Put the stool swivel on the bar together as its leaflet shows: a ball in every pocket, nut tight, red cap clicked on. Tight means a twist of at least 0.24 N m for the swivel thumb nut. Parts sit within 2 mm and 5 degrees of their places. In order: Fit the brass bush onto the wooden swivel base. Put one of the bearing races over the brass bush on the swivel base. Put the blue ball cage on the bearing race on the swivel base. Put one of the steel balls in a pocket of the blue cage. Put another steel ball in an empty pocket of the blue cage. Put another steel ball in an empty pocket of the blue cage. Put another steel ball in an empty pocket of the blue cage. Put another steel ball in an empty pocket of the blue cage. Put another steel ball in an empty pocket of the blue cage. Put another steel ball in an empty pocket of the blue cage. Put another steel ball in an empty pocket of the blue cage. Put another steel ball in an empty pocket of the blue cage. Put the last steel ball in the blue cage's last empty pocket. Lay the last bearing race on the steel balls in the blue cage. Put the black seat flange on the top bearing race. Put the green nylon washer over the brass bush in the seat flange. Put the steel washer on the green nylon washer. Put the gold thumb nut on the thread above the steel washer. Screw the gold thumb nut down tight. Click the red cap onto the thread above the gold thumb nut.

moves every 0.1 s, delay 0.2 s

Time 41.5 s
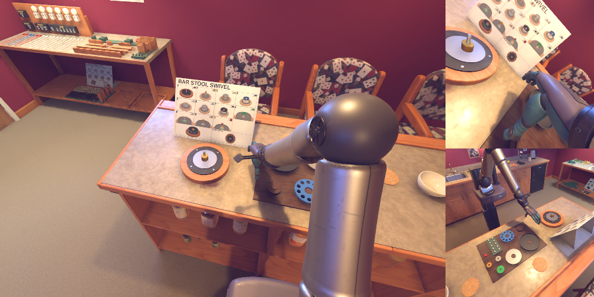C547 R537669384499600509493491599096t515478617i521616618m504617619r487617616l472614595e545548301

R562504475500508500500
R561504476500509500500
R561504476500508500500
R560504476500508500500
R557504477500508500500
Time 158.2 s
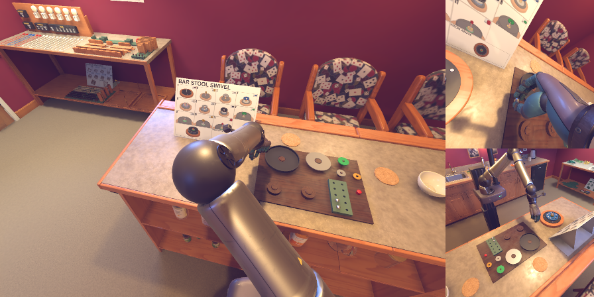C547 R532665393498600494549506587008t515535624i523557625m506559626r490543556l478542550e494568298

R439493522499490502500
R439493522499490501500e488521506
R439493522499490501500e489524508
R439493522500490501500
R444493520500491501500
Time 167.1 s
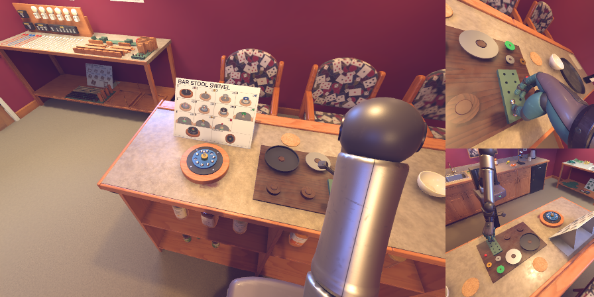C547 R616679353500600500582500558022t515528624i524566625m507566625r490541566l479539560e558553305

R500518500
R500516500
hold
R500504498
hold
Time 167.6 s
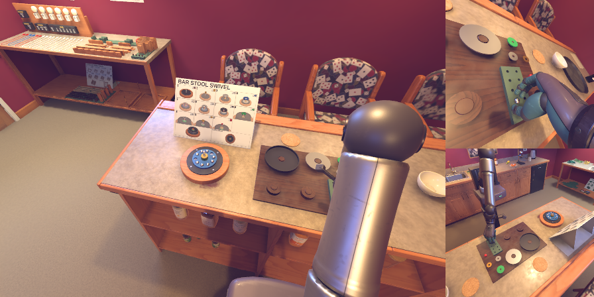C547 R615685353500600500582500558022t515528624i524566625m507566625r490541566l479539560e562556308

hold
hold
Rt500505500i500496500m500496500
hold
Rt500505500m500496500
Rt500504500i500496500m500496500
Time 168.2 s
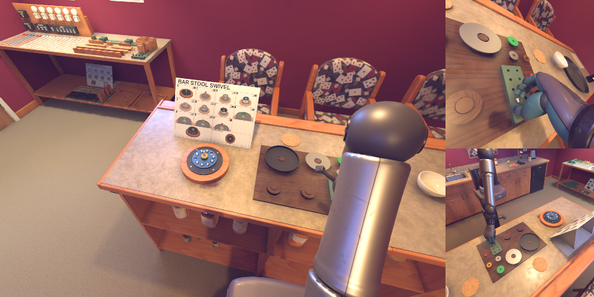C547 R615686353500600500582500558018t515531624i524564625m507564625r490541566l479539560e563556308

Rt500504500i500496500m500495500
Ri500496500m499500500
Ri499500500m500499499
Rt500508497i499499499m500496498r500500498l500500498
Rt500510497i499498499m500494498r500500497
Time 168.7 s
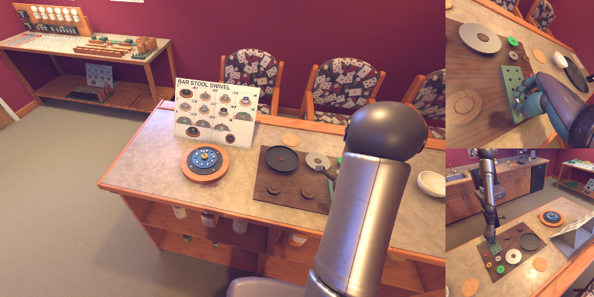C547 R616686353500600500582500558010t515535625i524558625m506561626r490541566l479539560e563556308

Rt500509497i500497499l501500497
R500498499i500496499m499493498r500500497
R500487499r500500497l501500498
R499474500r500500497l500500498
R494467501500498500500r500500497l500500498
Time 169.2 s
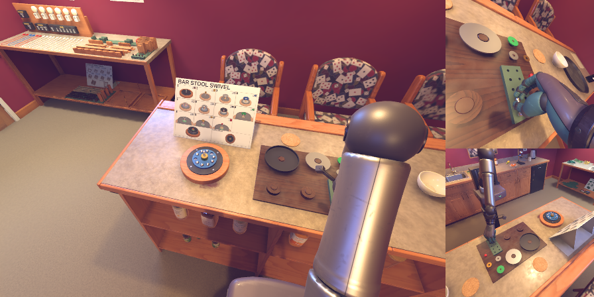C547 R615686353500600500582500558007t516537624i524557625m506560626r490541563l479540557e563556308

R488469503500496500500
R478477506500492500500i499499499r500500497l500500498
R469484510499487500500
R458490514499483500500m500494497r500501497l500501498
R450492517499480500500
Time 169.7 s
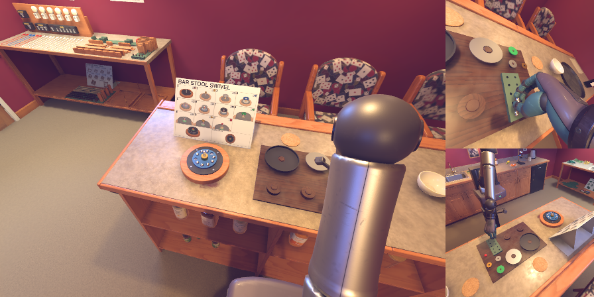C547 R610674355500600500578500563007t516537624i523557624m506560626r490540559l479540554e554550303

R444494519499478500500
R442494519499477500500t499508497i500498500r499501499l500501499
R441494520499476500500
R441493519499476500500
R441493520499476500500
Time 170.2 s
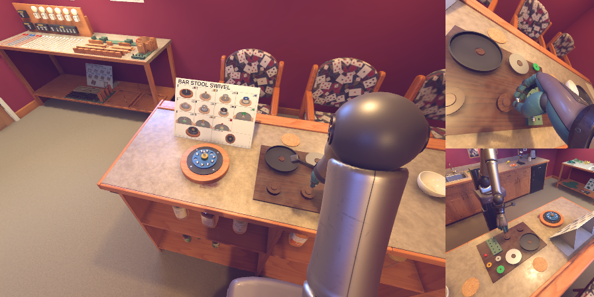C547 R588671363501600498555501584007t516537624i523557624m506560625r490542556l478541552e549546298

R442493519499477501500
R442494519498477501500
R442494519498477501500
R441494520499477500500
R442494519499477500500
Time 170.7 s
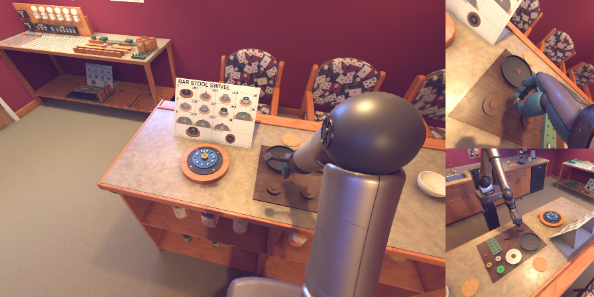C547 R562668372502600496522504598007t515537624i523557625m506560625r490542556l478541551e546544295

R442493519499477500500e493505507
R442493519499477501500e494506509
R442493519499477501500e494508511
R442493519499477501500
R442494519499477500500
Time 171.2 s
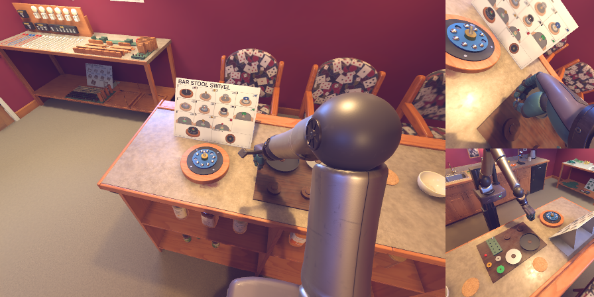C547 R536666381504600495487506599007t515537624i523557625m506560625r490542556l478541551e542546298

R442493519499477500500t498508498i500499500m500493497r500501499
R443494519499477500500
R442493519499477501500
R442493519499477501500
R442493519499477501500
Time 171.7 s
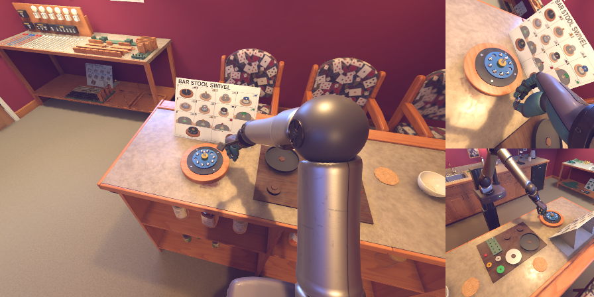C547 R511663390506600494453508588007t515536624i523557625m506560625r490543556l478541551e539551304

R443493519499477500500
R443494518499477500500
R447494517499478501500t499510496i499498499m500492496
R452495515499480501500t499509497i500499500m500493497
R463499512500485501500t499510496i500498499m500492496
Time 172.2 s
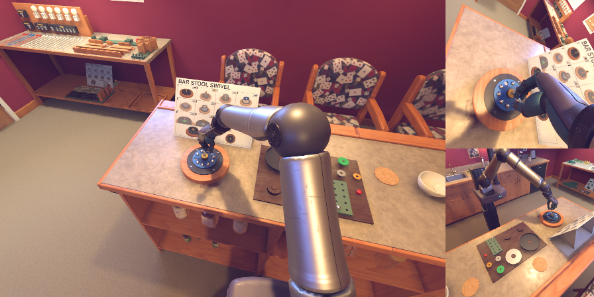C547 R485661399508599494426510566007t515536624i523557625m506560625r490543556l478541551e534561314

R474505508500490500500t499509497i500499500m500493497
R485512503500494500500t499510496m500492496
R494516501t499508498m500493497
R499513499
hold
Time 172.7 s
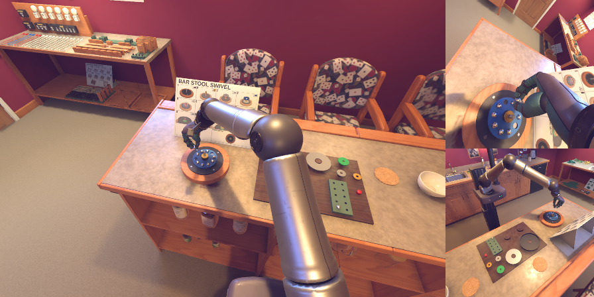C547 R472663404509599495414511550007t515537624i524557625m506560625r490543556l478541551e529573322

hold
R501499499
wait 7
R501498498
hold
hold
hold
R501508497
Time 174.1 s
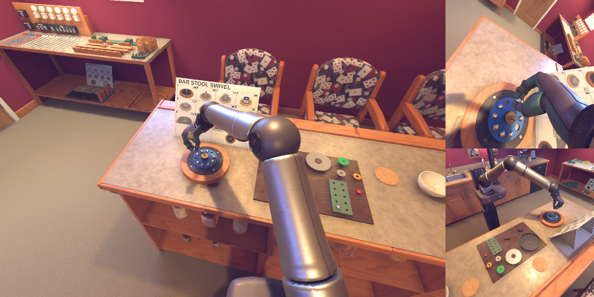C547 R471666404509599495414510550007t515536624i523557625m507560625r490543556l478541551e529575323

R501517496
R501526496
R501527498
R501526499
R501522499
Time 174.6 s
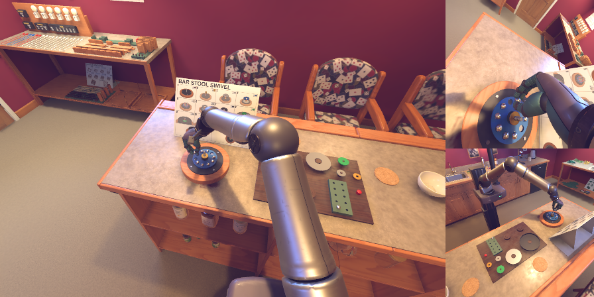C547 R471672403509599495414510550007t515536624i523557625m507560625r490543556l478541551e528577324

R501514498
R501506498t500509497i500500499
hold
hold
hold
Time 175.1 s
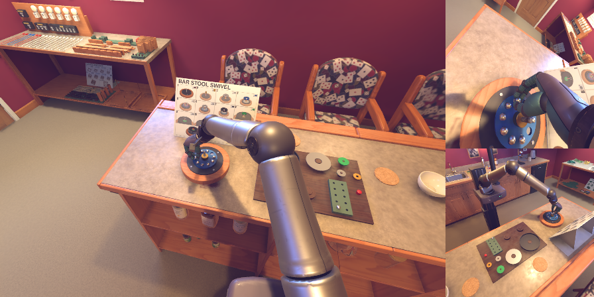C547 R471679403509599495414510550007t515536624i524557624m507560625r490543556l478541551e528581326

Rt500506498m499494497
Rt500502499m500498499
Rt500499500i500501500m500501500
Rt500497500i500504500m501503500
Rt500495500i500506500m500505500
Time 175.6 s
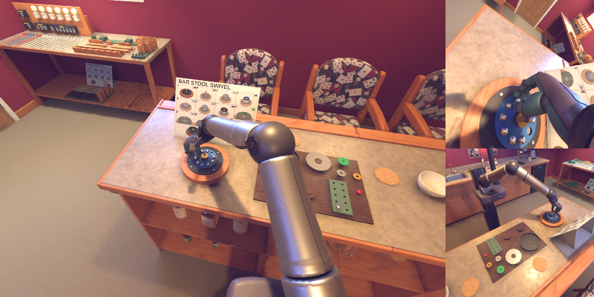C547 R471679403509599495414510550008t515536624i524557624m506561625r490543556l478541551e528581327

Rt500493500i500506501r500500503l500499502
Rt500495500r500499503l501498505
Rr500498507l500499504
R501497499r500499503
R501486499i500501500r500500502l500500502
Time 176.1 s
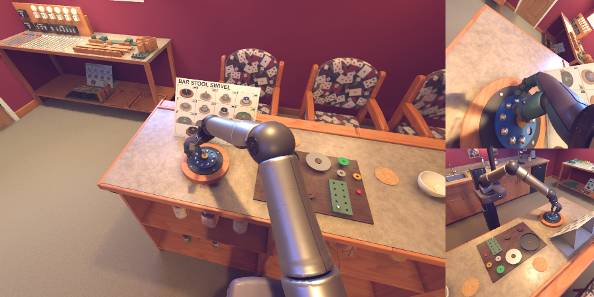C547 R471679403509599495414510550021t515529624i524564625m506566625r490542559l478540554e528581327

R502472499r500500502e498487492
R504462497e500480489
R508461495500502501500r500500502l500500502e502477487
R515468492500504501500r500500502e507475486
R524476490500507500500r500500502e512474485
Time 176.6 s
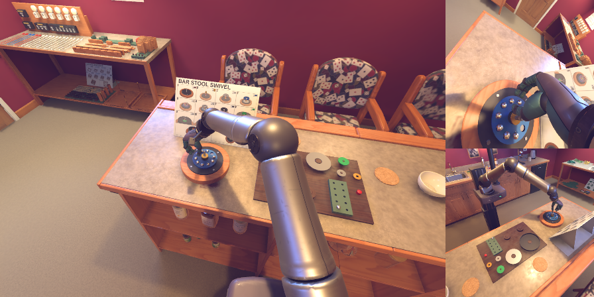C547 R472670403509599495414510550022t515528624i524565625m506566625r490541563l478540557e528577324

R535486485501510500500l501500501e517472483
R546494481501513500500r500499501
R554500477501515500500
R560502475501516500500l500499501
R562502474501517500500
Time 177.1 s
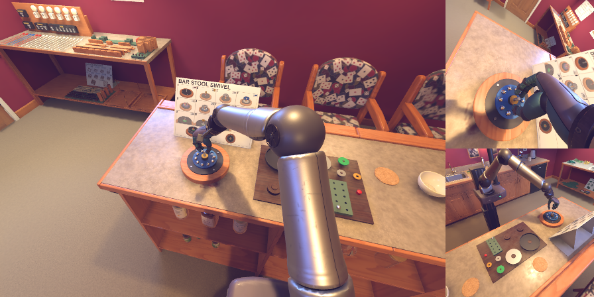C547 R485663398507600495422509562022t515528624i524565625m506566625r490540566l479540559e534564317

R562503474501517501500
R562503474501517501500
R562503474501517500500
R562502474501517500500
R562502474501518500500
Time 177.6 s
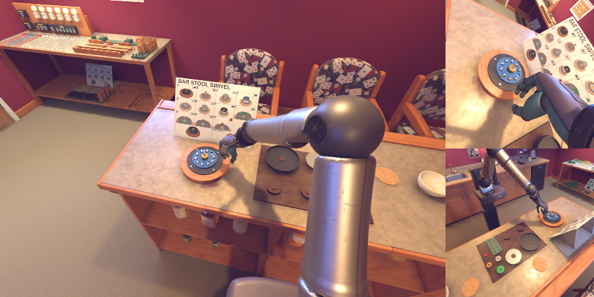C547 R511664387505600495440507580022t515528624i524565625m506566625r490540566l478539560e547553307

R562503474501518500500
R562503474501517500500
R562504474501517500500
R562503474501517500500
R562504474501517500500
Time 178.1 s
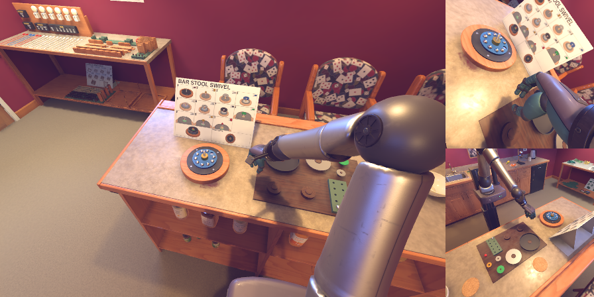C547 R538666376504600496464505593022t515528624i524565625m506566625r490540566l478539560e558547297

R562503474501517501500
R562503474501517501500
R562503474501518500500
R561503474501518500500
R561503474501517500500
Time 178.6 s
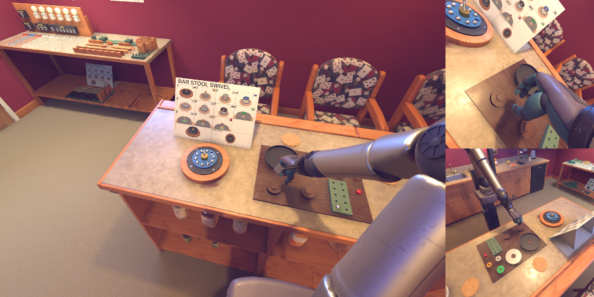C547 R565667365502600497489503599022t515528624i524565625m506566625r490540566l478539560e572545287

R562503474501517500500
R562504474501517500500
R561504474501518500500
R559504475501517500500
R553503477501515500500
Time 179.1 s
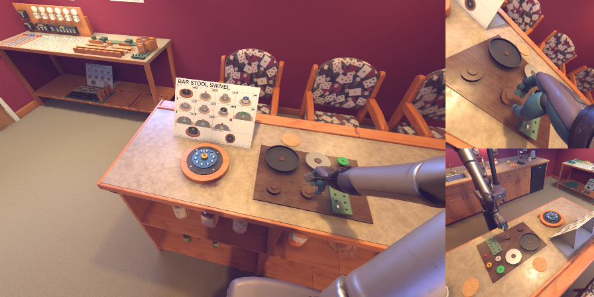C547 R592669354501600498516501599022t515528624i524565625m506566625r490540566l478539560e583545277

R544505481501512500500
R532510486501509500500
R521516490501507500500
R511521494e525517499
R504522497e525518500
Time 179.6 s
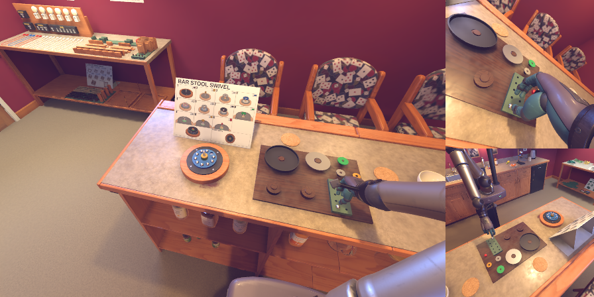C547 R612672346500600500535500594022t515528624i524565625m506566625r490540566l478539560e591548270

R501516499
hold
hold
hold
hold
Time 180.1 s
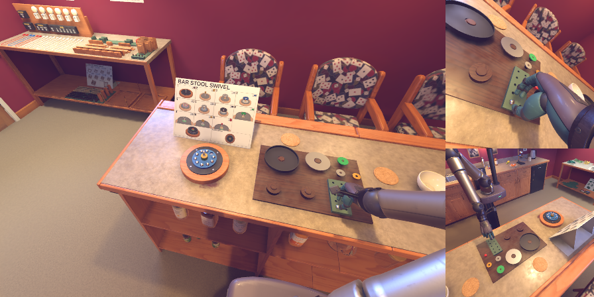C547 R614679346500600500537500593022t515528624i524565625m506566625r490540566l478539560e600554270

hold
R499500499
R498500499
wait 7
R499506499
R499513498
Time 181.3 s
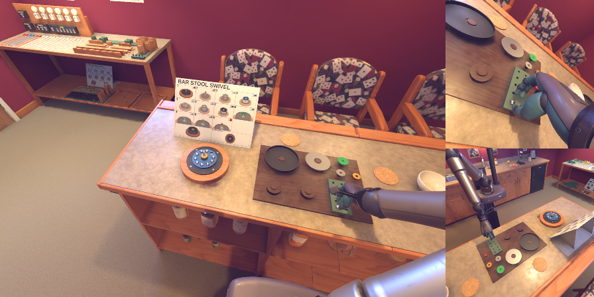C547 R614679346500600500537500593022t515528624i524565625m506566625r490540566l478539560e600554270

R499517498
R499516498
R499510499
hold
hold
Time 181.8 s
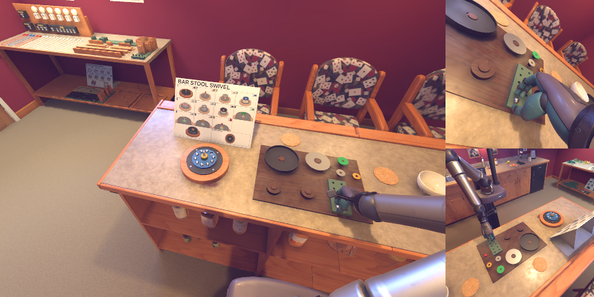C547 R614685345500600500537500593022t515528624i524565625m506566625r490540566l478539560e604558271

hold
Rt500505500i500496500m500495500
hold
Rm500495500
Rt500504500i500496500m500495500
Rt500504500i500496500m500495500
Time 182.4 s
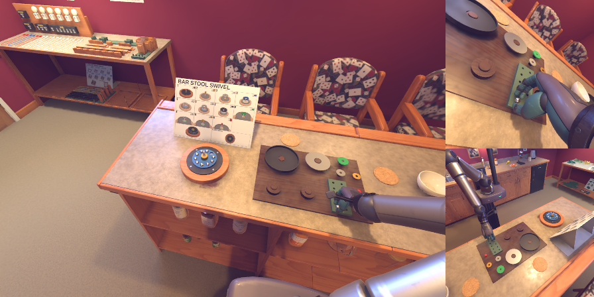C547 R614686345500600500537500593014t515532624i524562625m506562625r490540566l478539560e605560271

Rt500504500i500496500m500499500
Rt500502499i500501500m500498499
Rt500508497i499499499m500495497r500501498l501501498
R499500499t501509497i499498499m499493497r500500497
Rt500505498i500499499m500496498r500500497l501500497
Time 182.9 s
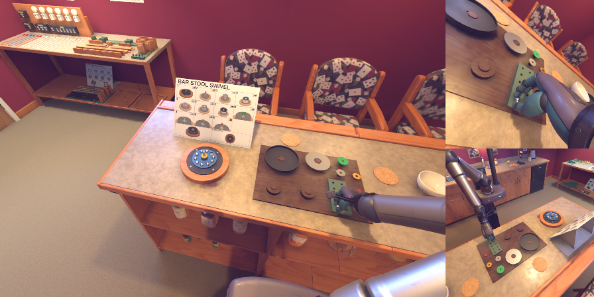C547 R614686345500600500537500593010t515534624i524559625m507560626r490540566l478539560e605559271

R499497499t500506498i500498499m500495498r500500497l500500497
R499486499t500507498m500495498r500500497
R498474500t500508498r500500497l501501498
R494468502r500500497l501501498
R488469504i499498500m500494498l500501498
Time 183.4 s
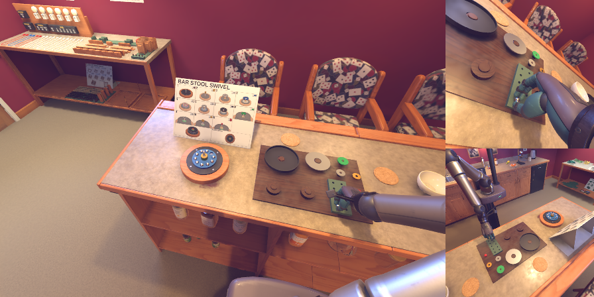C547 R614683345500600500537500593009t516535624i524558624m507559625r490540561l479540555e604559271

R479477509499499501500r500501497l500500498
R470483515
R458489522499499501500i500497499m499494497l500501498
R448491527499499501500
R442492529499498502500i500498499r499501499
